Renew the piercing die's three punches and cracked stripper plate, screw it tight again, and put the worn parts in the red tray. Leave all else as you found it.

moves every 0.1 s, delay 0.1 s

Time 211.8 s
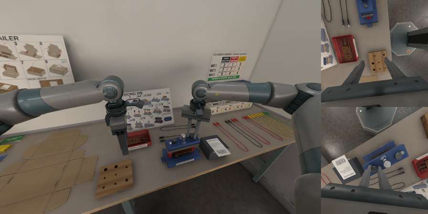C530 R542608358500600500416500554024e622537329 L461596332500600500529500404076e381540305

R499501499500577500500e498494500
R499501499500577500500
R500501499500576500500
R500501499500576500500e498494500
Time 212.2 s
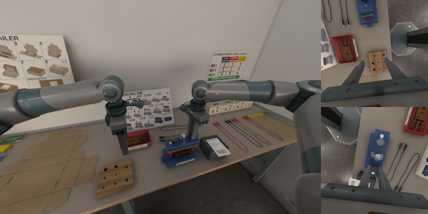C530 R542607358500600500484500599024e622535329 L461596332500600500529500404076e381540305

R500501498500576500500
R500501498500577500500
R499501498500577500500e497493500
R499501498500577500500
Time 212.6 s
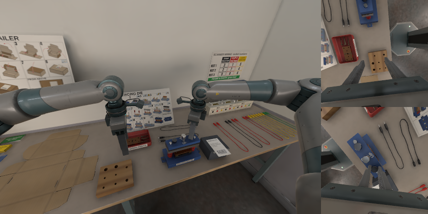C530 R542608357500600500563500578024e621534328 L461596332500600500529500404076e381540305

R499501498500576500500
R499501498500576500500e498493500
R499501498500576500500
R499501498500577500500
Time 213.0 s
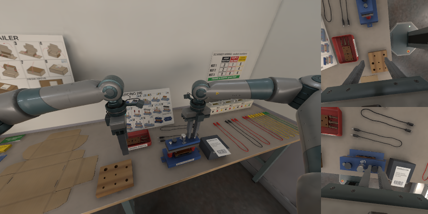C530 R542608358500600500600500506024e621531328 L461596332500600500529500404076e381540305

R499501498500577500500e497493500
R499501498500577500500
R499501498500576500500
R499501498500576500500e496491500
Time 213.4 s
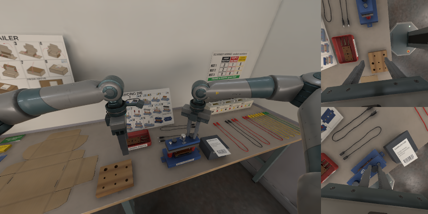C530 R542607358500600500564500423024e621529327 L461596332500600500529500404076e381540305

R499501498500572500500
R499501498500553500500
R499501498500531500500
hold
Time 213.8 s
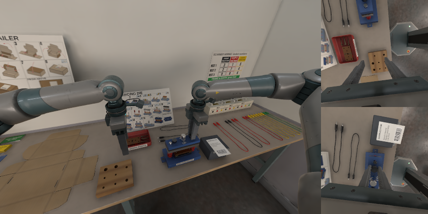C530 R542608357500600500516500401024e620526327 L461596332500600500529500404076e381540305

hold
hold
hold
hold
R499499499500500500500
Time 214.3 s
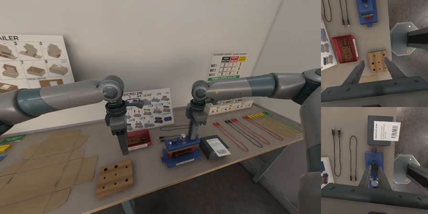C530 R542608357500600500512500401024e620526327 L461596332500600500529500404076e381540305

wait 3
R499500499500478500511
R499501498500454500500
R499501498500435500500e500508503
R500500499500428500500
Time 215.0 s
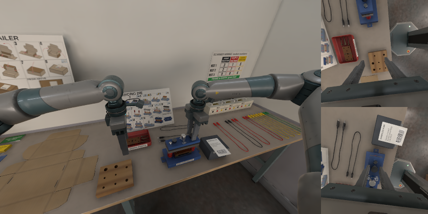C530 R542608357500600500548500412035e620528327 L461596332500600500529500404076e381540304

R500499499500426500500
R500499499500425500500e500509503
R499499499500425500500
R499499498500425500500e501507502
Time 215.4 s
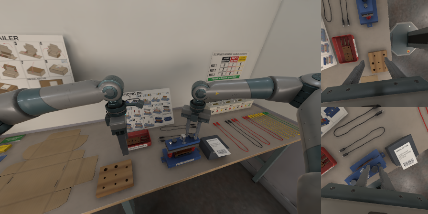C530 R542608357500600500597500475035e621531328 L461596332500600500529500404076e381540305

R499499498500424500500
R499499499500424500500e500506502
R499499499500424500500
R499499499500425500500
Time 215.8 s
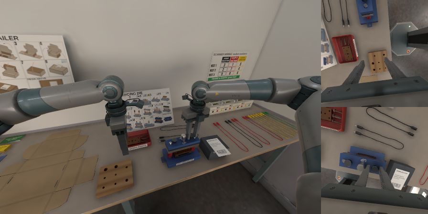C530 R542608357500600500577500564035e621533328 L461596332500600500529500404076e381540304

R500499499500425500500e500507502
R500499499500425500500
R500499499500424500500
R499499498500424500500e500506502
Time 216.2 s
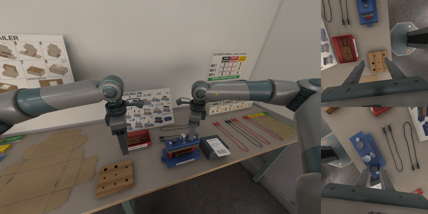C530 R542608357500600500515500599035e621535328 L461596332500600500529500404076e381540305

R499499499500424500500
R499499498500425500500
R499499499500425500500e499506502
R499499499500425500500
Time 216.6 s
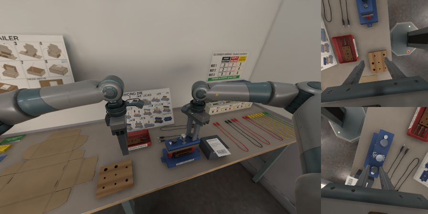C530 R542608357500600500437500577035e622537329 L461596332500600500529500404076e381540305

R500499499500425500500
R500499499500424500500e499505502
R500499499500424499500
R500499499500424499500
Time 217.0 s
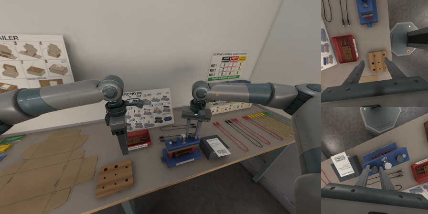C530 R542608357500600500400500505035e622539329 L461596332500600500529500404076e381540304

R499499499500425499500e498505503
R499499499500429500500
R499499499500448500500
R499499498500474500465
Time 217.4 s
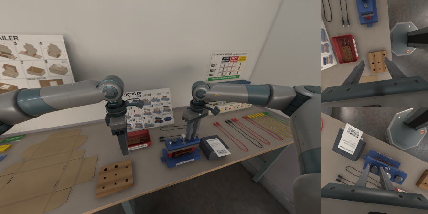C530 R542608357500600500425500434035e622541329 L461596332500600500529500404076e381540304

R499499498500511500500
R499499498500541500500e499495500
R499499498500562500500
R499499498500571500500
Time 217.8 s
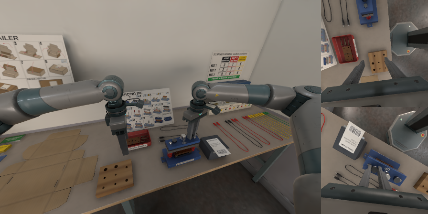C530 R542608357500600500410500457024e622540329 L461596332500600500529500404076e381540304

R499499498500574500500e499495500
R499499498500575500500
R499499498500576500500
R499499498500576500500e498493500
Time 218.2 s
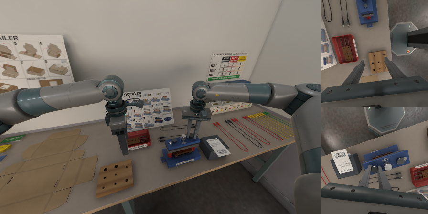C530 R542608357500600500407500537024e622538329 L461596332500600500529500404076e381540304

R499499498500576500500
R499499498500575500500
R499499498500575500500e497495501
R499499499500575500500
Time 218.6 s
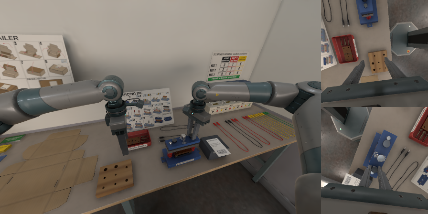C530 R542608357500600500475500597024e622537328 L461596332500600500529500404076e381540304

R499499499500576500500e498493500
R499499499500576500500
R499499498500576500500
R499499499500575500500e498493500
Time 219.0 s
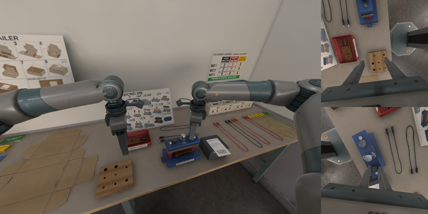C530 R542608357500600500546500589024e621535328 L461596332500600500529500404076e381540305

R499499499500575500500
R499499499500576500500
R499499499500576500500e497493500
R499499499500576500500
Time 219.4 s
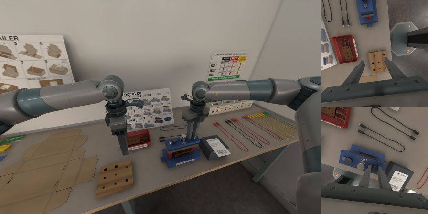C530 R542608357500600500597500526024e621532328 L461596332500600500529500404076e381540305

R499499499500575500500
R499499499500575500500e497492500
R499499499500575500500
R499499499500576500500
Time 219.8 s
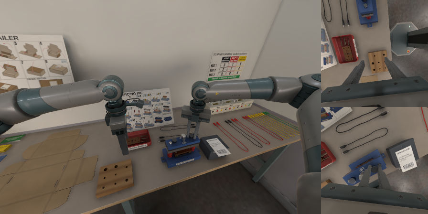C530 R542608357500600500578500437024e621530327 L461596332500600500529500404076e381540305

R499499499500576500500e497492500
R499499499500572500500
R500499499500553500500
hold
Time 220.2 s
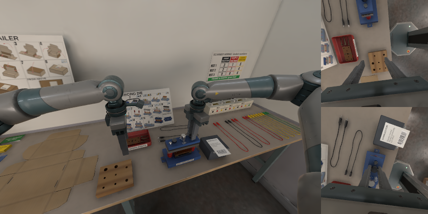C530 R542609357500600500522500402024e620528327 L461596332500600500529500404076e381540305

hold
hold
hold
hold
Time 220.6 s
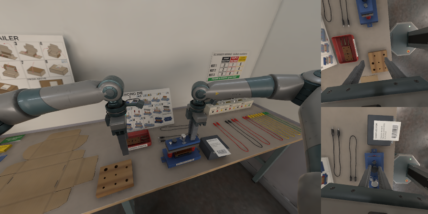C530 R542609357500600500512500401024e620528327 L461596332500600500529500404076e381540305

R499499499500477500510
R499499499500454500500e499504502
R499499498500435500500
R499499498500428500500
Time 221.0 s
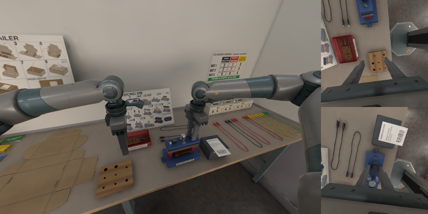C530 R542608357500600500547500412035e620528327 L461596332500600500529500404076e381540304

R500499498500426500500e501507502
R500499499500425500500
R499499499500425500500
R499499499500424500500e500508503
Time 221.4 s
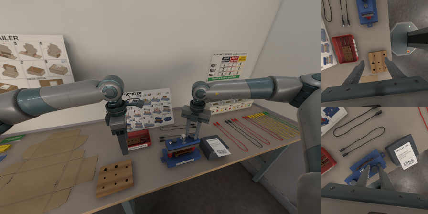C530 R542608357500600500597500475035e621531328 L461596332500600500529500404076e381540305

R499499499500424500500
R500499499500424500500
R499499499500425500500e501507502
R500499499500425500500
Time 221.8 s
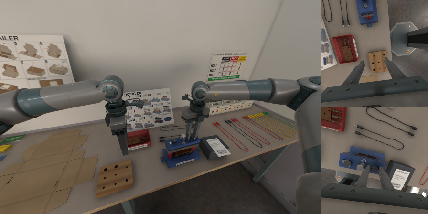C530 R542609357500600500583500555035e621534328 L461596332500600500529500404076e381540305

R499499498500425500500e501504501
R499499498500424500500
R499499499500424500500
R499499499500424500500e500507502
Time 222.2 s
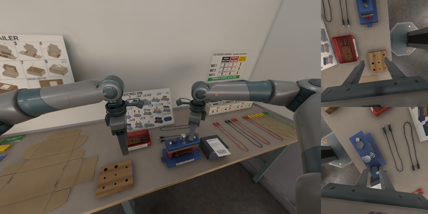C530 R542609357500600500515500599035e621535328 L461596332500600500529500404076e381540305

R499499499500425500500
R500499499500425500500
R500499499500425500500e499505502
R500498499500424500500
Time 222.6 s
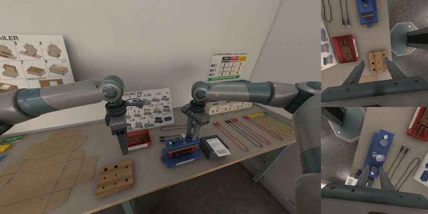C530 R542608357500600500437500578035e622538329 L461596332500600500529500404076e381540304

R499499499500424500500
R499499498500424500500e497506503
R499499499500425499500
R500499499500425499500
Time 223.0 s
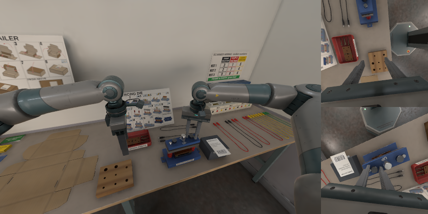C530 R542609357500600500400500505035e622539329 L461596332500600500529500404076e381540304

R500499499500425500500e498505502
R499499499500428500500
R499499499500448500500
R499499498500474500465
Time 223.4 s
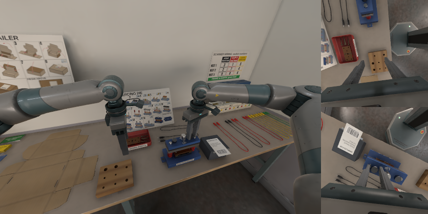C530 R542608357500600500425500434034e622541329 L461596332500600500529500404076e381539304

R499499498500511500500
R500499498500542500500e497496501
R500499498500562500500
R499499498500571500500
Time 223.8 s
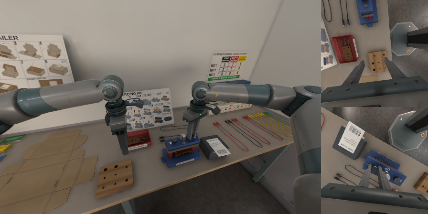C530 R542609357500600500410500457024e622540329 L461596332500600500529500404076e381540304

R499499498500574500500e497495501
R499499498500575500500
R499499498500575500500
R499499498500576500500e498493500
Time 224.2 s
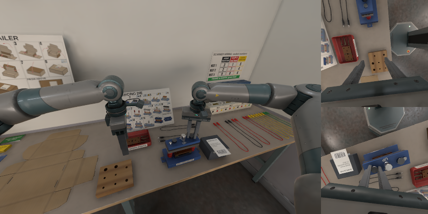C530 R542609357500600500407500537024e622539329 L461596332500600500529500404076e381540304

R499499498500576500500
R499499498500576500500
R499499498500575500500e497495501
R499499498500575500500
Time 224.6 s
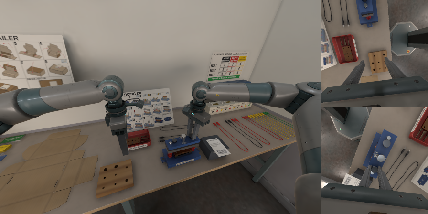C530 R542609357500600500465500594024e622537328 L461596332500600500529500404076e381540304

R499499498500575500500e496493501
R499499499500576500500
R499499499500576500500
R499499499500576500500e498493500
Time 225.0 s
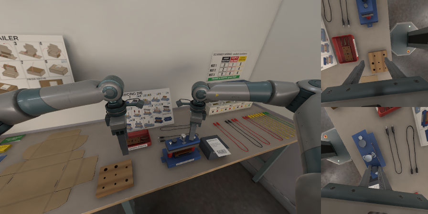C530 R542609357500600500546500589024e621535328 L461596332500600500529500404076e381540305

R499499499500575500500
R499499499500575500500
R499499499500576500500e497492500
R499499499500576500500
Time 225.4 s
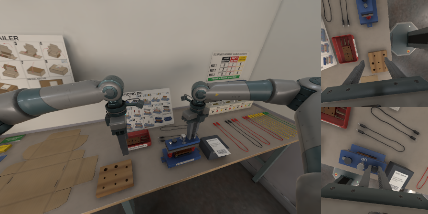C530 R542609357500600500597500526024e621533328 L461596332500600500529500404076e381540305

R499499499500576500500
R499499499500575500500e497493500
R499499499500575500500
R499499499500576500500
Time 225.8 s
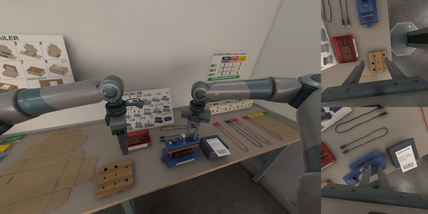C530 R542609357500600500584500446024e620530328 L461596332500600500529500404076e381540305

R499499499501576500500e497492500
R500499499501572500500
R500499499500552500500
R500499499500530500500
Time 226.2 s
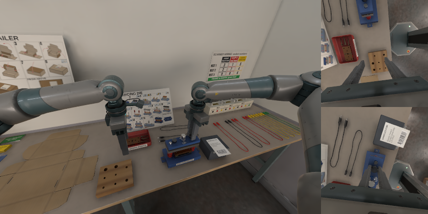C530 R542609357500600500522500402024e620528327 L461596332500600500529500404076e381540305

hold
hold
hold
hold
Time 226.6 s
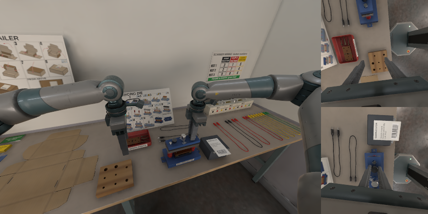C530 R542609357500600500511500401024e620528327 L461596332500600500529500404076e381540305

R500499499501477500510
R500499499500454500500e499503502
R499499498500435500500
R499499498500428500500
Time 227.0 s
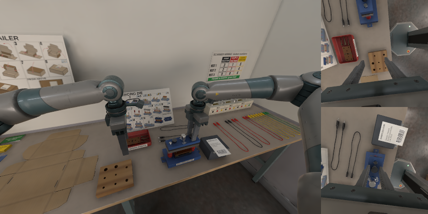C530 R542609357500600500547500412034e620529327 L461596332500600500529500404076e381540305

R499499498500425500500e500506502
R499499499500425500500
R499499499500424500500
R499499499500425500500
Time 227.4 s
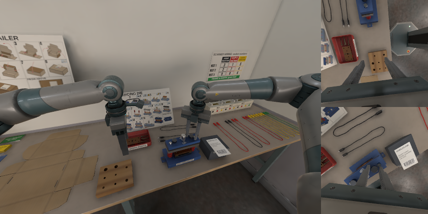C530 R542609357500600500597500475034e621531328 L461596332500600500529500404076e381540305

R500499499500424500500e499508503
R500499499500425500500
R499498499500424500500
R499498499500425500500e500506502
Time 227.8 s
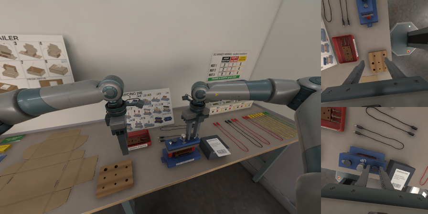C530 R542609357500600500583500555034e621534328 L461596332500600500529500404076e381540304

R499499499500424500500
R499499499500425500500
R499499498500424500500e500506502
R500499499500425500500
